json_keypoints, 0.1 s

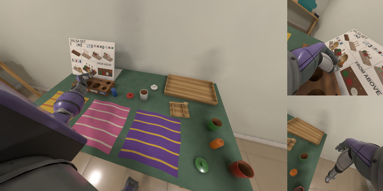R 477 -329 312, 0 0 -100, 100 0 0, 96, tips 15 -12 123, 21 106 124, 4 106 125, -13 107 122. L 486 702 86, 95 13 -28, 14 -99 1, 5, tips 15 -35 125, 24 -55 125, 6 -55 126, -10 -43 56. Base. Head 28 48. Camera 136 37 539, 59 31 -74, 47 -88 0
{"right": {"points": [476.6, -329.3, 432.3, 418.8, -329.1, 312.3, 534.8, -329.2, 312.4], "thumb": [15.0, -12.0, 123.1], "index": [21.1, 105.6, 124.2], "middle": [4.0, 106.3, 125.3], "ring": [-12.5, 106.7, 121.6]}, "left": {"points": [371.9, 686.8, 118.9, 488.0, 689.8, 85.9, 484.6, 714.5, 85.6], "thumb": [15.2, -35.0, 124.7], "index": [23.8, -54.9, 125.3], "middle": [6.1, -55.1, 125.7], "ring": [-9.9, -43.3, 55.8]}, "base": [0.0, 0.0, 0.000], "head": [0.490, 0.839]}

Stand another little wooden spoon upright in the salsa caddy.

{"left": {"points": [371.9, 686.8, 115.2, 487.6, 692.2, 82.2, 484.9, 712.0, 82.0], "thumb": [15.9, -47.1, 121.2], "index": [22.3, -48.1, 122.7], "middle": [6.0, -50.2, 123.1], "ring": [-9.9, -43.4, 55.8]}}
